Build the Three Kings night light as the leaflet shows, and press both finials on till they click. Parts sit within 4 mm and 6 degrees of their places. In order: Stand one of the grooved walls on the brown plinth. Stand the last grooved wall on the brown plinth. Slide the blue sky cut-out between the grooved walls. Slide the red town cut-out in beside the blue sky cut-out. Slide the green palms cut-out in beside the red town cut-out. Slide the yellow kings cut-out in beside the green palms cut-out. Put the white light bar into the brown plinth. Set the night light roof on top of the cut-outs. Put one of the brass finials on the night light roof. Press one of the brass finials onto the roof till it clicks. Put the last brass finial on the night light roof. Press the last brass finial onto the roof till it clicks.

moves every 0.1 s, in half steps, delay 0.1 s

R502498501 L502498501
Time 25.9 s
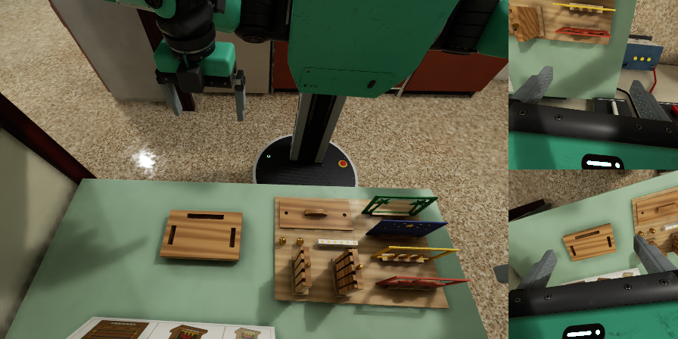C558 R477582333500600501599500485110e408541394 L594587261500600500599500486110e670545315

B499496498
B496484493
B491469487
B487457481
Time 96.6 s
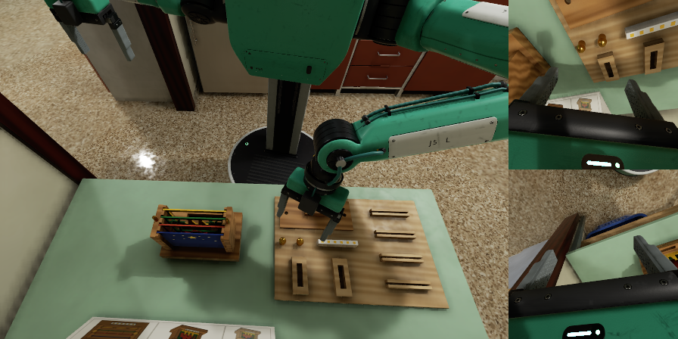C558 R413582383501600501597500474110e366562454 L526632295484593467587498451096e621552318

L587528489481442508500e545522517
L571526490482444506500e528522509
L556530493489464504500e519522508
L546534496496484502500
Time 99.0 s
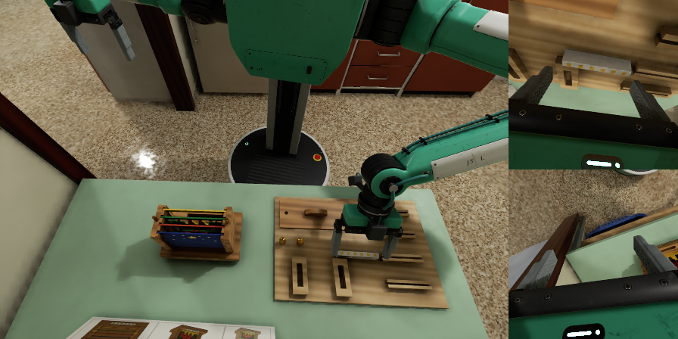C558 R413582383500600501597500474110e366562454 L560651284497587450600499493110e645564329

L503518500
L502508501
hold
hold
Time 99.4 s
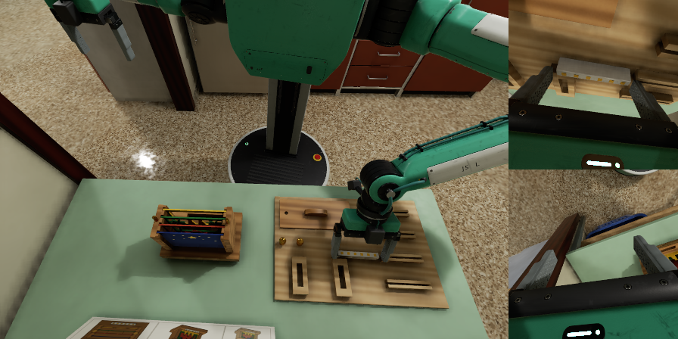C558 R413582383500600501597500474110e366562454 L561655283497587450600500493110e644567329

L500498503500500500460
L500498503500500500460
L502498501500500500460
L502498501500500500490
L502498501500500500490
L502498501500500500490
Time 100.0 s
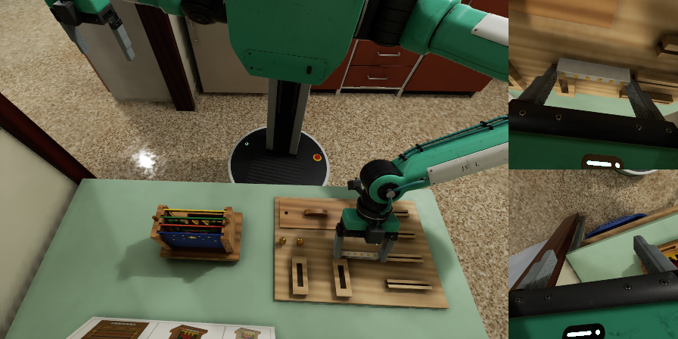C558 R413582383500600501597500474110e366562454 L561655283497587451600499493099e644567329

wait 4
L502484501
L499464502e500476503
L495430504
L485406506
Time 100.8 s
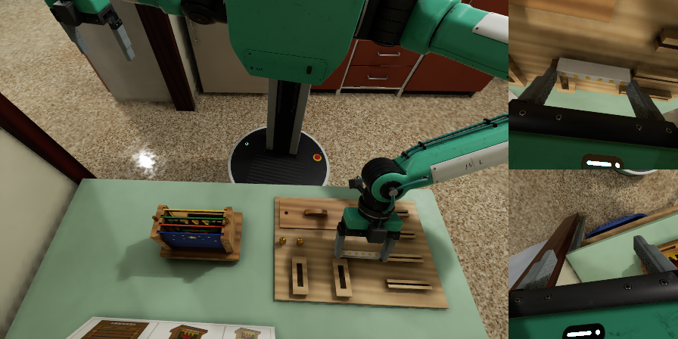C558 R413582383500600501597500474110e366562454 L561651283497587450600500493099e645565329

L460408512
L430426519e445456470
L408446524e420458456
L399458525e410466453
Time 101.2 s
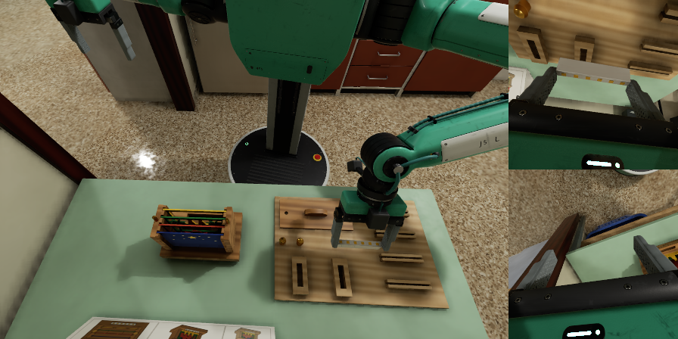C558 R413582383500600501597500474110e366562454 L553634286497587450600500493099e641556328

L398468527e402478454
L398472530499498502500e398478458
L398474530e396480464
L395472530e394480470
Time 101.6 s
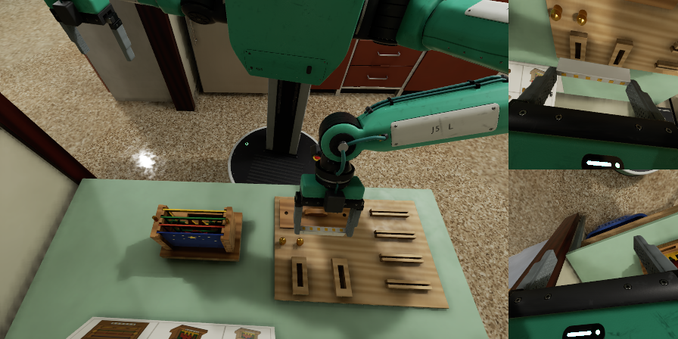C558 R413582383500600501597500474110e366562454 L531627292498587450600499494099e621550319

L395474530e392484476
L397474528e392488482
L398474527e395488489
L397472528e392488495
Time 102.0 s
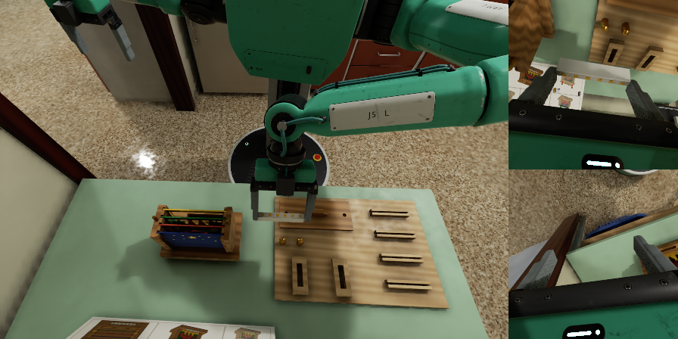C558 R413582383500600501597500474110e366562454 L511622297498587450600499495099e598546314

L397474528e392490502
L397474528e394496506
L397482528e393500510
L398492530e395506514
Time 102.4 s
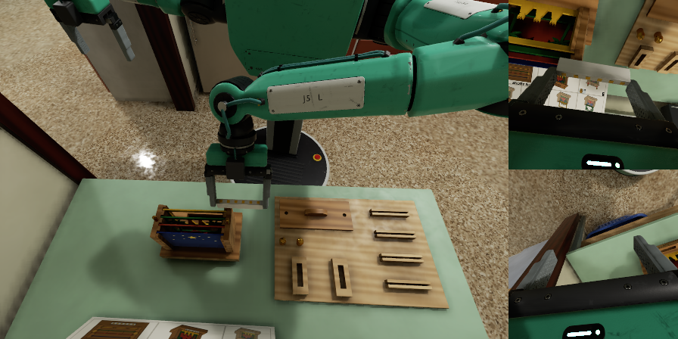C558 R413582383500600501597500474110e366562454 L486616304498587450600499495099e576543314

L408522527499500502500e401524514
L422552523e410542511
L448582515e432554506
L473600509e452562500
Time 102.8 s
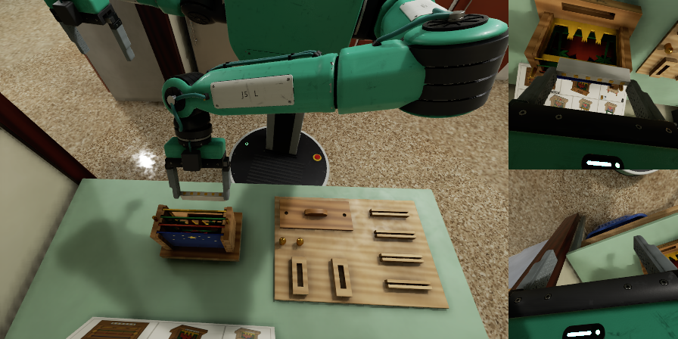C558 R413582383500600501597500474110e366562454 L466621310498587450600499495099e555547317

L494608505e470564497
L503602502
L503564502
L503522502
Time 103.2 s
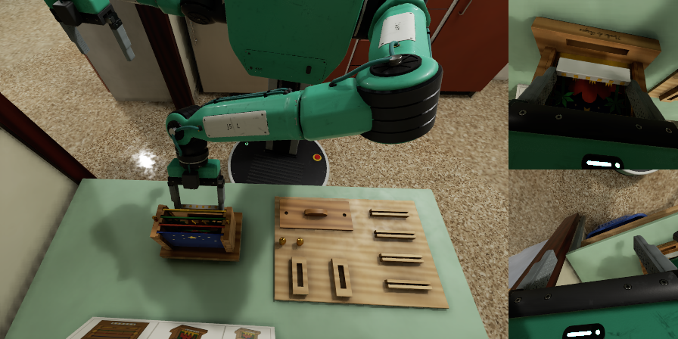C558 R413582383500600501597500474110e366562454 L462640311498587450600500495099e548560317

hold
hold
hold
L502498501500498500500
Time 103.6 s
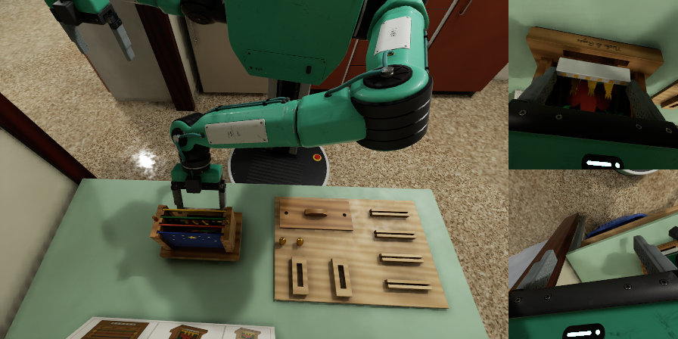C558 R413582383500600501597500474110e366562454 L462646311497587450600500495099e548562317

L502500501493498502500
L502504501484500505500
L503506502474500508500
L504506501471500508500
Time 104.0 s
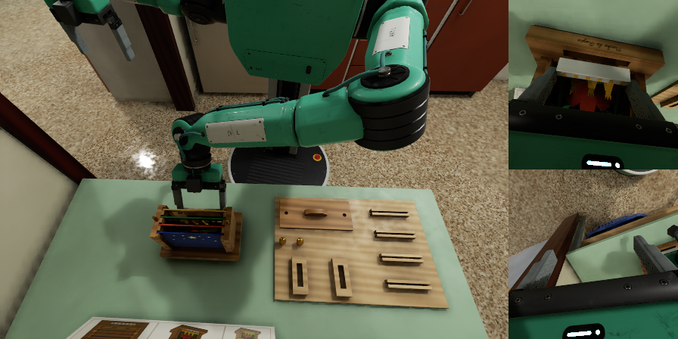C558 R413582383501600501597500474110e366562454 L462646311496584446600501495099e547562317

L503506502478500506500e477500510
L503506500
L502506501497498500500
L503506502
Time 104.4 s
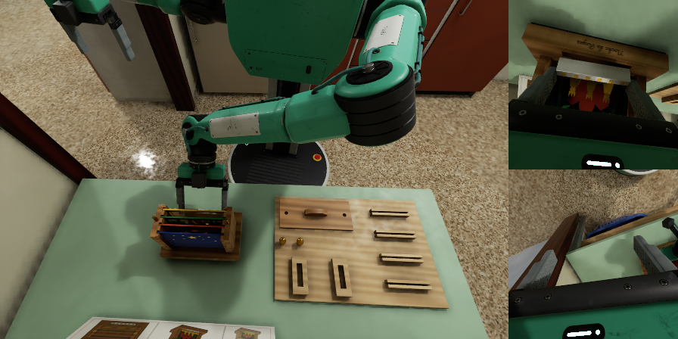C558 R413582383501600501597500474110e366562454 L463648311493575434600505495099e543562319

L503504502
L505500504
L506500505
L508500503
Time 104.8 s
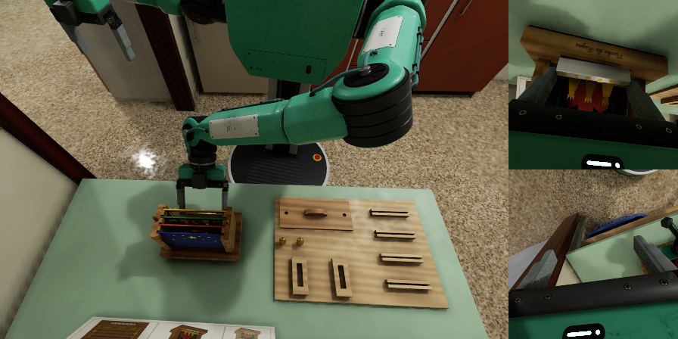C558 R413582383500600501597500474110e366562454 L463649311494574433600505496099e543563319

L505500504504500501500
L503502502511500499500
L503504502515500497500
L504504501516500495500
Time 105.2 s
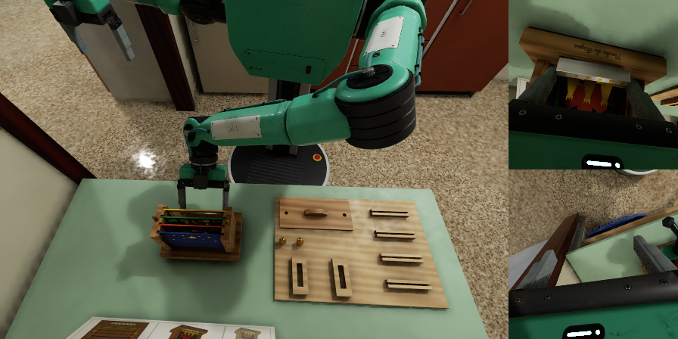C558 R413582383501600501597500474110e366562454 L463649311493576436600505495099e544563318

L503504500516498495500
L503504500518498496500e508506496
L503506500516500495500
L502508501512500497500
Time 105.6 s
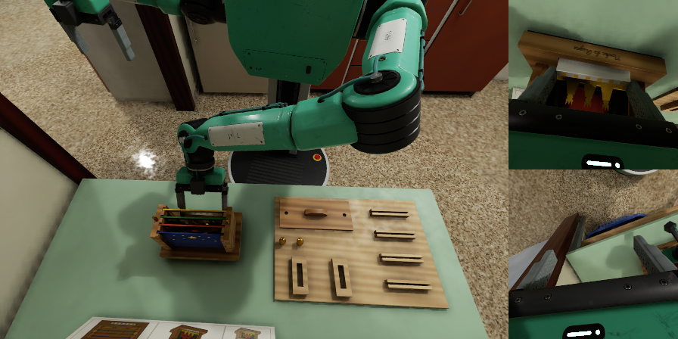C558 R413582383501600501597500474110e366562454 L463650310496583445600502496099e546564317

L500510500508498496500
L500510500
L502506501
L502502501
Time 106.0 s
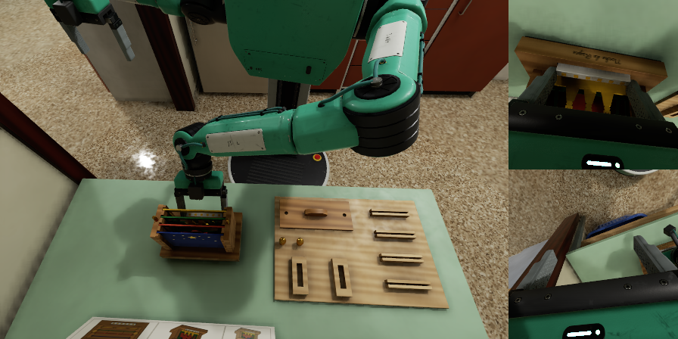C558 R413582383500600501597500474110e366562454 L463653310499587450600499496099e546566317

hold
hold
L502500501500500500511
hold
hold
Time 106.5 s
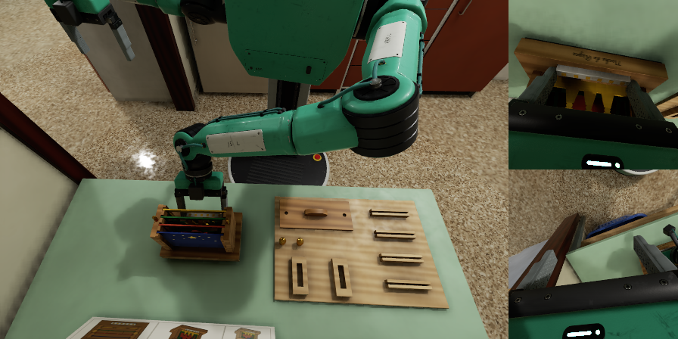C558 R413582383500600501597500474110e366562454 L463653310498587450600500496102e546566317

hold
L503478500
L503444500502500501500e510464500
L502412501504500501500
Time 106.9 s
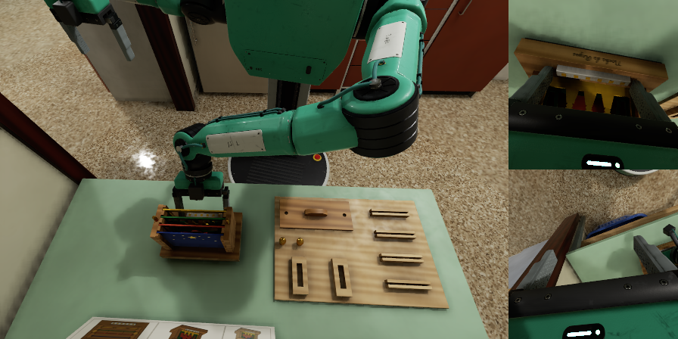C558 R413582383501600501597500474110e366562454 L463652310498587450600500496110e546566317

L502394504506500499500
L508390503506500499500
L514388501507500501500e532442502
L538406500510500500496e548450497
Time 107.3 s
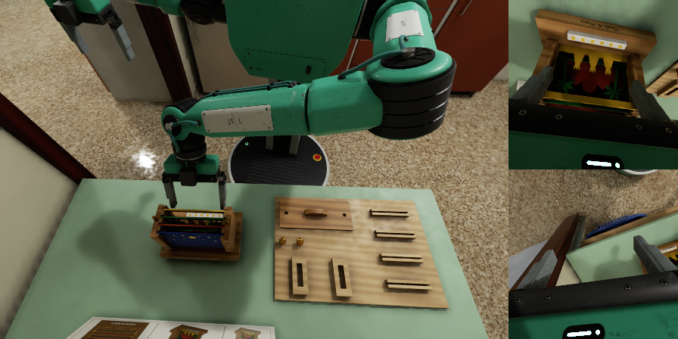C558 R413582383501600501597500474110e366562454 L463632310498588453600500496110e551555317

L570436501514500498500e575468488
L596472504518500499495e596490481
L607506502517500501500e602506480
L609528504516500499496
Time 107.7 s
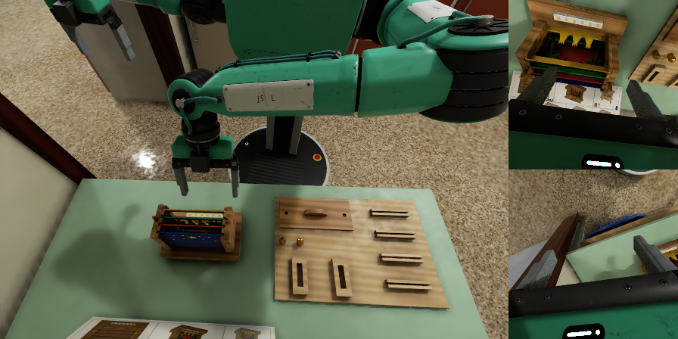C558 R413582383501600501597500474110e366562454 L476618310498593462600500495101e567547314

L609540504514500498500
L608542505516500499496
L609540504517498498500e604528500
L608540505518498499496e601526507
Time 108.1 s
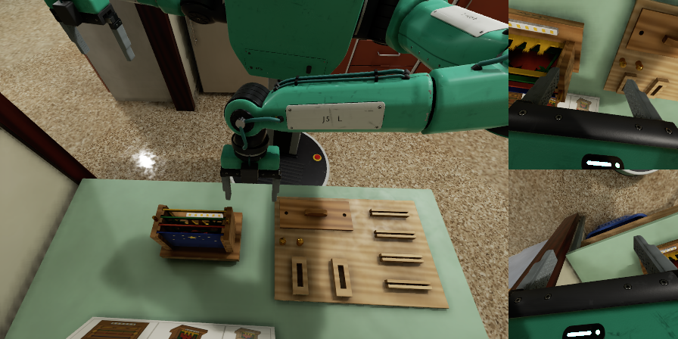C558 R413582383501600501597500474110e366562454 L498625310498596472600501495093e589552311

L608540505518500499500e604528513
L608540505521500499494e608534518
L606540504522500497500e601534523
L598540505522500497497e589532526
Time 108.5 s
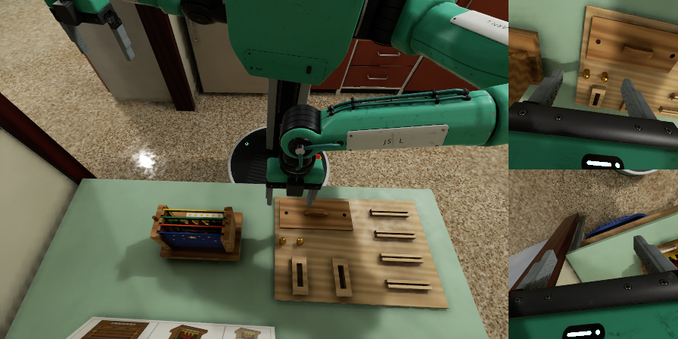C558 R413582383501600501597500474110e366562454 L520633311499599486600501495083e612557314

L582536506518500499500
L563538506513500500500
L549540503
L534534501503500500500
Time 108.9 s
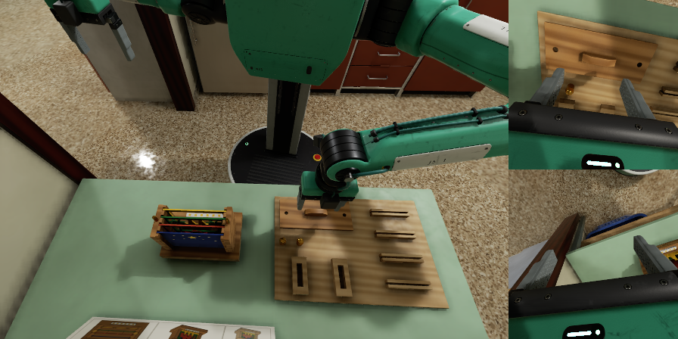C558 R413582383501600501597500474110e366562454 L538642311499600499600500495080e628564319

hold
L504502501
hold
hold
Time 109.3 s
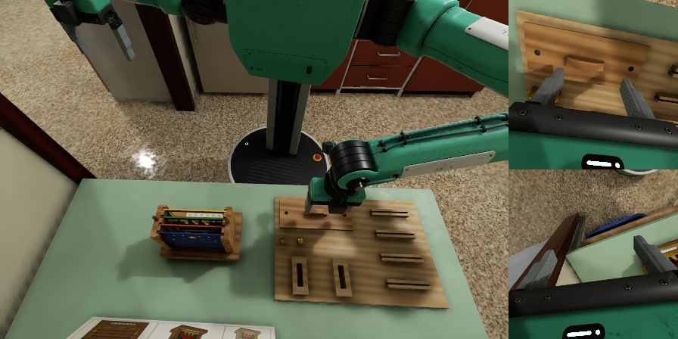C558 R413582383500600501597500474110e366562454 L542646311500600500600500495080e632567321

L491514505
L481530511498500499500
L481540511
L489542507e479518488
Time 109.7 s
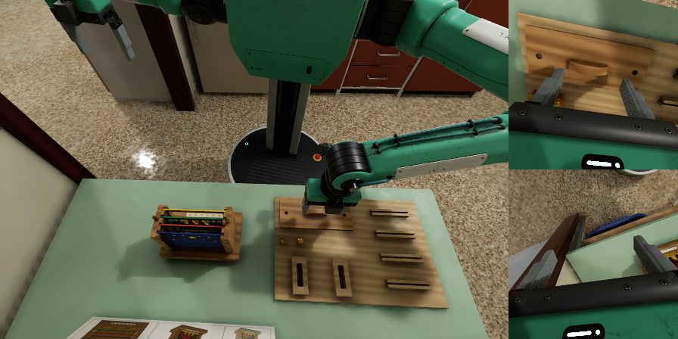C558 R413582383500600501597500474110e366562454 L540650312500600500600500495080e629568319

L498534503500500500500e488514493
L500524503e491512495
Le497504498
hold
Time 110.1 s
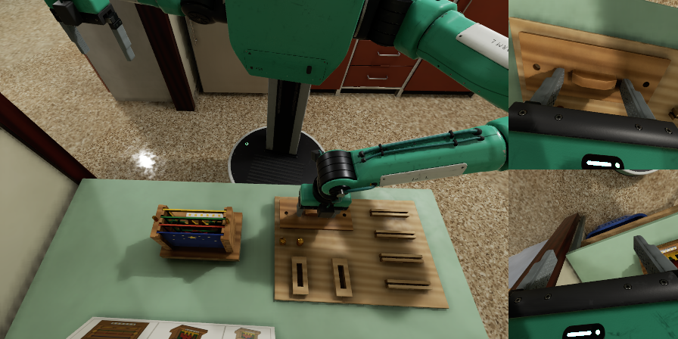C558 R413582383500600501597500474110e366562454 L538657313501600500600499495080e626571317

L502500501
L503500502500500500460
L502498501500500500460
L502498501500500500460
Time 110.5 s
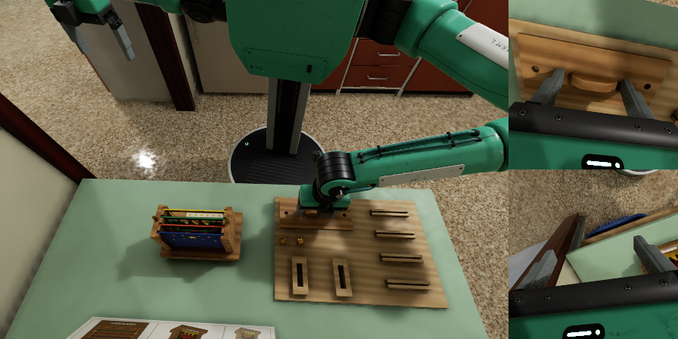C558 R413582383500600501597500474110e366562455 L538658313501600500600499495080e626571317

L502498501500500500460
L502498501500500500490
L502498501500500500490
L502498501500500500490
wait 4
L502484501
L502464501
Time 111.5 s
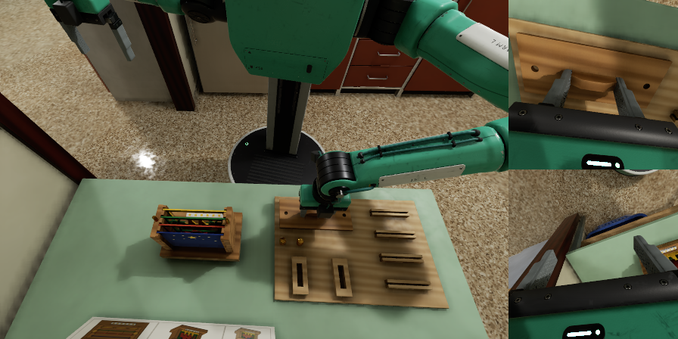C558 R413582383500600501597500474110e366562455 L538658313501600500600499495059e626571317

L502430501
L499402502
L491390498e499446507
L478394496e486446502
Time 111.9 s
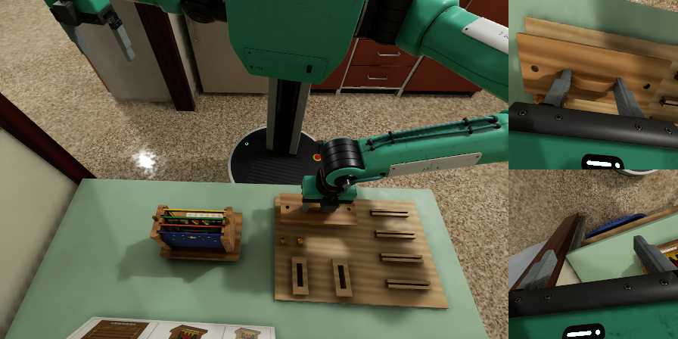C558 R413582383500600501597500474110e366562455 L538644313500600500600500495059e628565319

L455406490e462452490
L431418484e435460480
L414440481e417470473
L405454482e408478474
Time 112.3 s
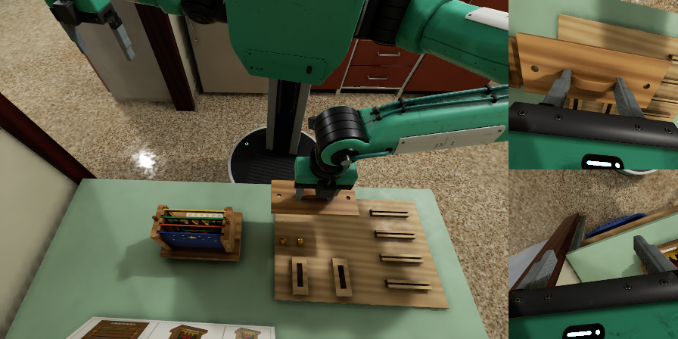C558 R413582383500600501597500474110e366562454 L529625311501600500600499495059e621555317

L399462480e402482477
L398466478e398486481
L398468478e399488487
L399468480e399490493
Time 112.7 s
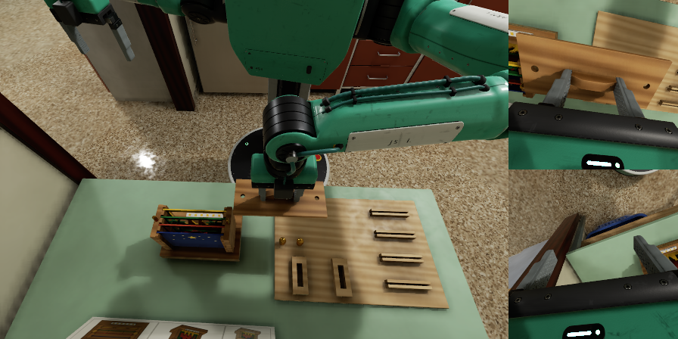C558 R413582383500600501597500474110e366562454 L508616307501600501600499495059e600551313

L399466480e398494497
L399468480e396494503
L398472478e394498509
L398476478e393504513
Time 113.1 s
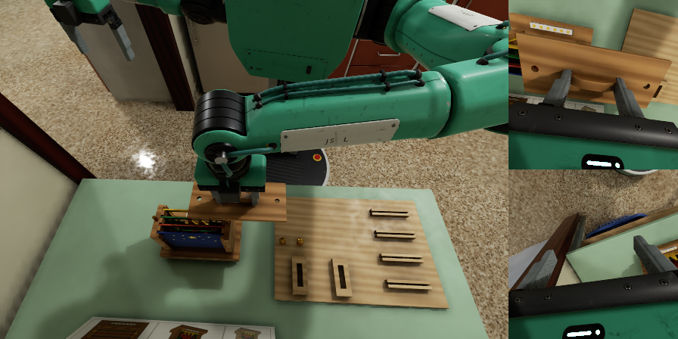C558 R413582383500600501597500474110e366562454 L486610303501600501600499495059e578549312

L409492480e402512515
L427510483e418518514
L450534489498500503500e445528508
L472548493e463532502
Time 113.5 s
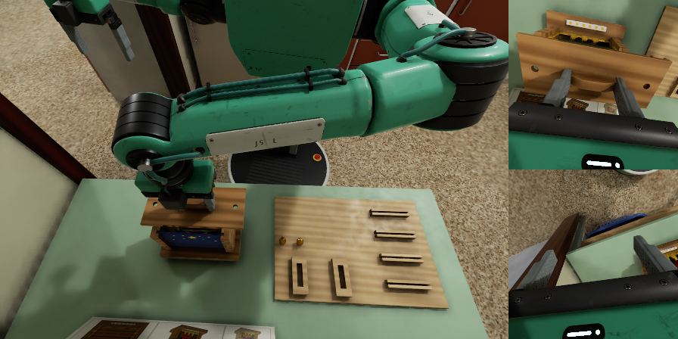C558 R413582383500600501597500474110e366562454 L466608299501600501600499495059e558550315

L490536497
L500514500
hold
hold
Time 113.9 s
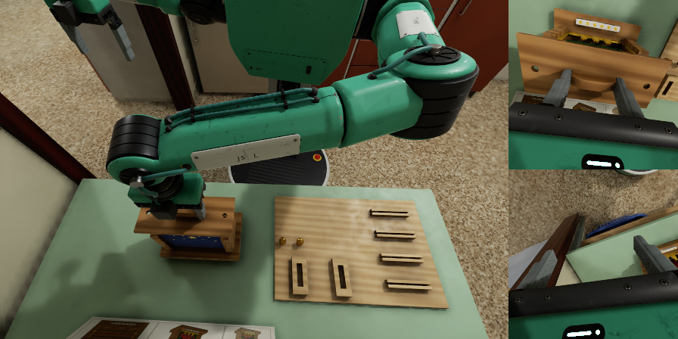C558 R413582383500600501597500474110e366562454 L462615298500600500600500495059e554554316

hold
hold
L503506502501500498500
L503516502501498498500
L503518502
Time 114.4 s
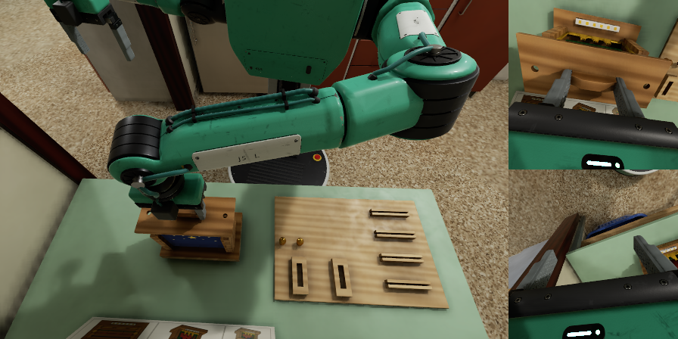C558 R413582383501600501597500474110e366562454 L462616298500600500600500495059e554555316

L503514500
L503512502
L503510502
L503512502
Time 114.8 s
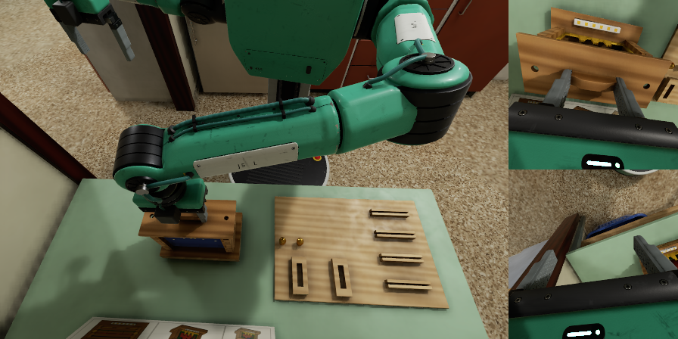C558 R413582383501600501597500474110e366562454 L462619298501600501600499496059e554557315

L502514501
L502516501
L503516502
L504510501
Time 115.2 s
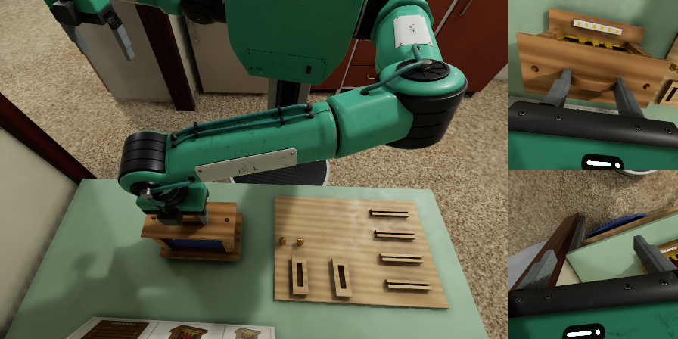C558 R413582383500600501597500474110e366562454 L462623298501600501600499496059e553559315

hold
hold
hold
L502500501500500500515
hold
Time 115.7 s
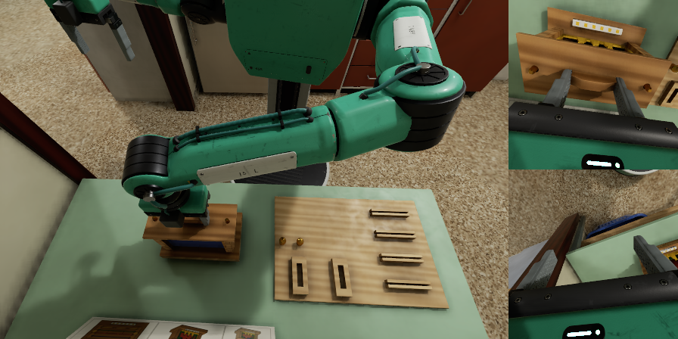C558 R413582383500600501597500474110e366562454 L462625298500600501600500496059e554560315

hold
L503498502
L503482502
L503454502e494476505
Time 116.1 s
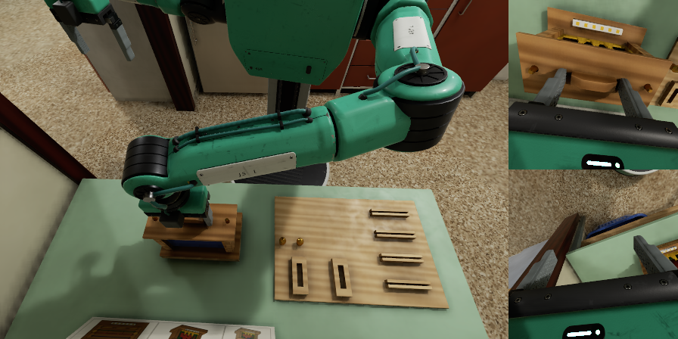C558 R413582383501600501597500474110e366562454 L462625298501600501600499496074e554560315

L517438501500500500495e510464503
L544442499e539468495
L574466497500500500492e568478487
L594494497e586492484
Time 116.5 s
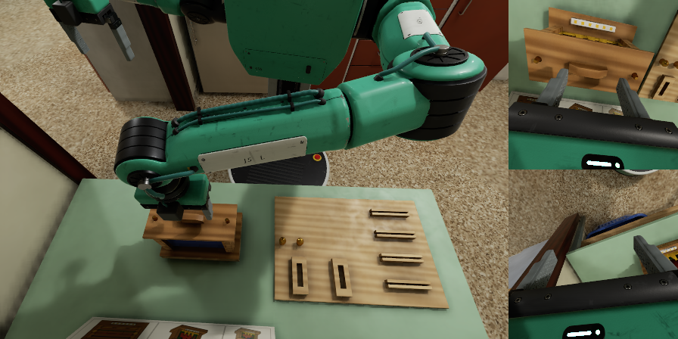C558 R412582383501600501597500474110e366562454 L466615298501600501600499496069e558554315

L602516496500500500492e596504484
L602522496e595508488
L601524497500500500492e592508493
L602524499e594512497
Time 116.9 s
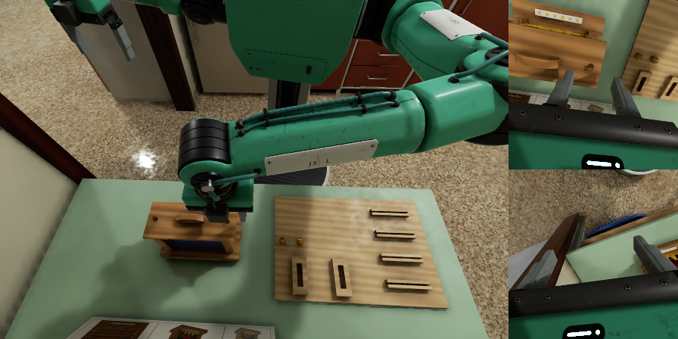C558 R413582383501600501597500474110e366562454 L486616296500600500600500496053e578553311

L600530499500502500491e593514501
L592544499e583520504
L578562497e566530503
L557580499e541544499
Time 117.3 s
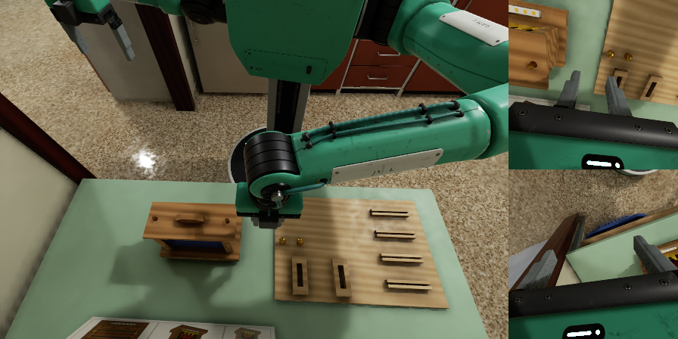C558 R413582383501600501597500474110e366562454 L506623295500600499600500495036e597555311

L536592500e522546497
L519598502e502550494
L509578502e496542495
L504536501e497520498
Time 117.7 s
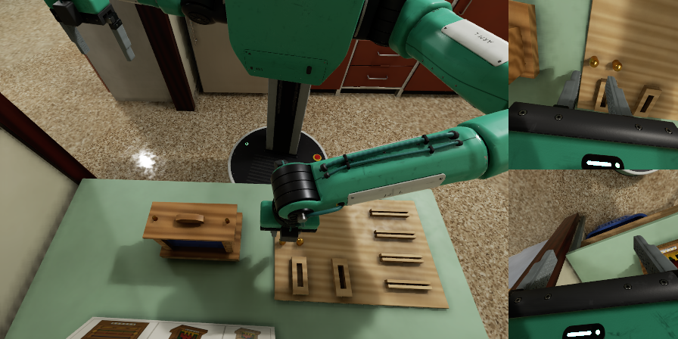C558 R413582383501600501597500474110e366562454 L514643295500600500600500495036e603565311

hold
hold
L502498501
L502508501
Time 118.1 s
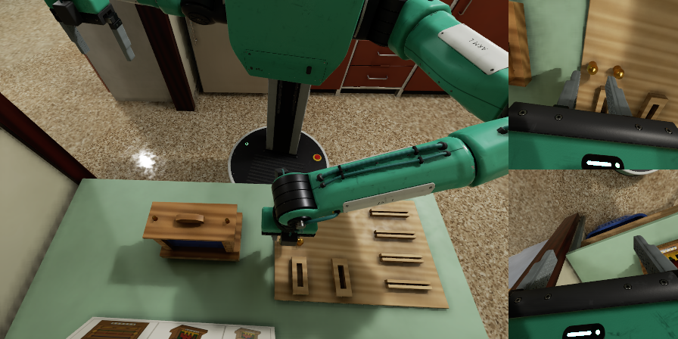C558 R413582383501600501597500474110e366562454 L515647295500600500600500495036e603567311

L500526500502500501500
L500540500
L502546501
L502540501
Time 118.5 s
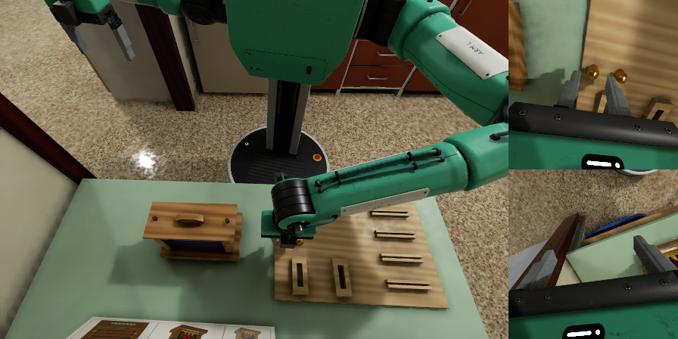C558 R413582383501600501597500474110e366562454 L515652294500600501600500495036e603570310

L502530501
L502516501
hold
hold
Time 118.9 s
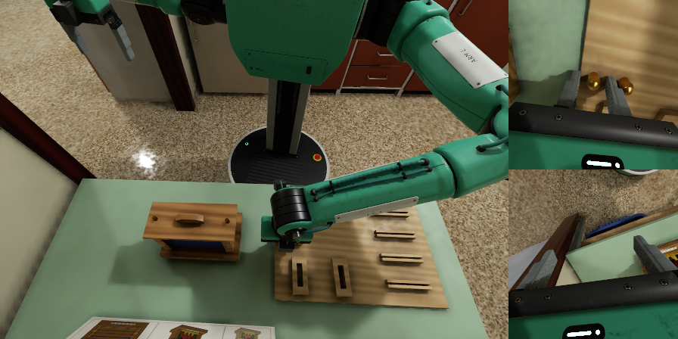C558 R413582383501600501597500474110e366562454 L515659294500600501600500495036e602574310

L502498501499500502464
hold
hold
hold
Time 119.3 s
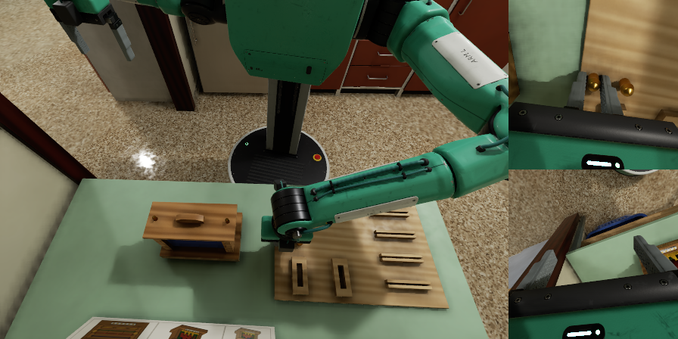C558 R413582383501600501597500474110e366562454 L514659294499600500600501495017e602574310

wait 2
L502486501
L502468501e497478500
L502434501
L502406501
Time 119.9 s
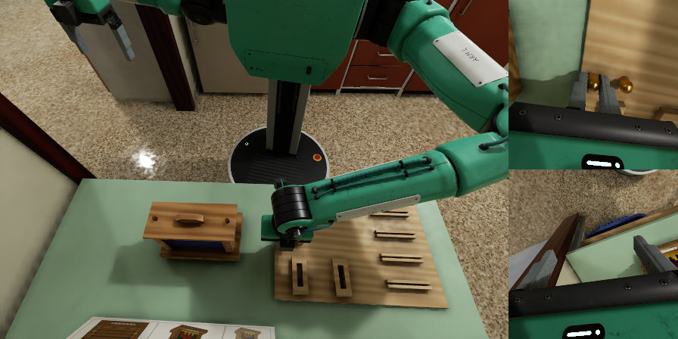C558 R413582383500600501597500474110e366563454 L514657294499600500600501495017e602572310

L494392501
L484396501e490452503
L462406503e463452499
L441418504e444460497
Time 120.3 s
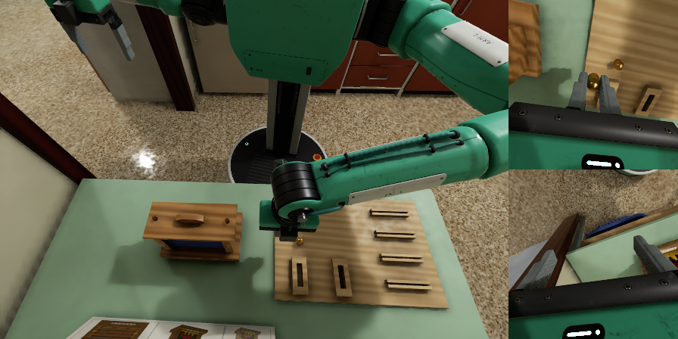C558 R413582383500600501597500474110e366562454 L513636294499600500600501495017e603562311

L422436505e422472495
L412448505
L404458506
L401464507
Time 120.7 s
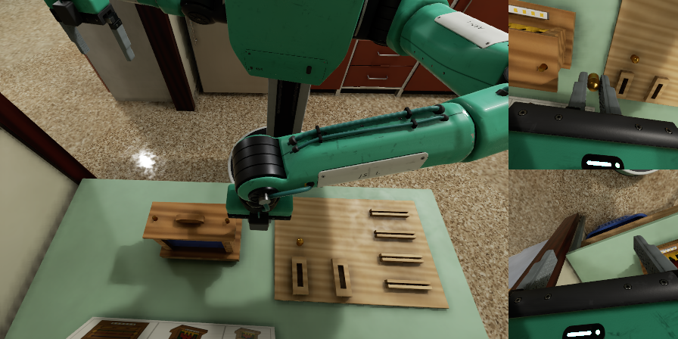C558 R413582383501600501597500474110e366562454 L497622295500600500600500495017e589555311

L401466507e397490508
L401466507e395488514
L403466508e396490520
L401466507
